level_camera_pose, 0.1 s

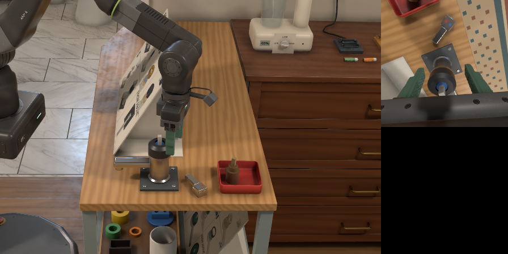R 2 895 1313, 0 100 -1, -24 -1 -97, 70. Base. Camera 1031, 3 54 84, 100 -5 0
R500724578500600499476499403070 B500500500

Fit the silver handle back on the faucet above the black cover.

R511731573500600500446500416053
